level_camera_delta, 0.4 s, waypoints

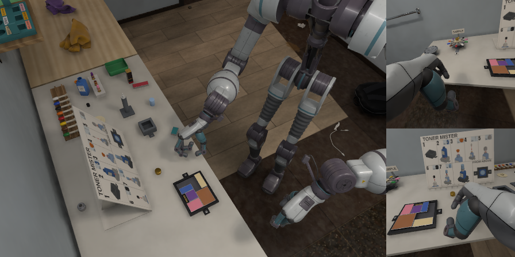R 3 1118 669, 5 80 -59, -99 -2 -11, 17, tips 24 31 133, 26 82 135, 9 55 92. L 311 1041 395, -28 94 18, 59 2 81, 26, tips 24 -26 133, 25 -90 135, 9 -54 93. Base. Camera 1166, 1 81 59, 100 -1 0

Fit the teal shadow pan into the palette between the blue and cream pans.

R444505659498540498501t500501500i500502500m500500502 L500499500500500500501t500500500i500500500m500500500 B500500500
